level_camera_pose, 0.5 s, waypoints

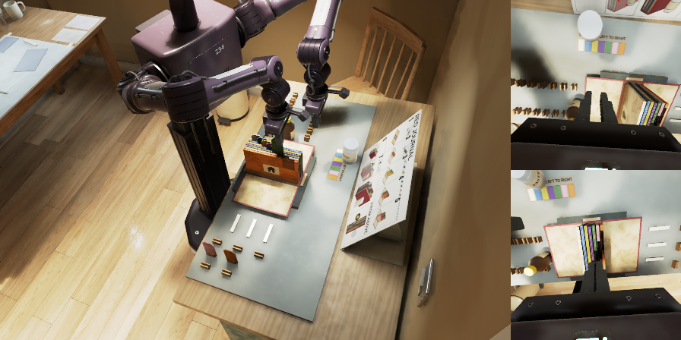R -21 959 858, 0 100 0, -37 0 -93, 1. L 106 988 956, 0 100 -1, -37 0 -93, 14. Base. Camera 1185, -8 79 61, 99 10 0
R495740465500600500463500407001 L527747489500600499463500407014 B500500500

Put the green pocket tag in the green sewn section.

R495746464500600500464500407000 L527747489500600500464500407014
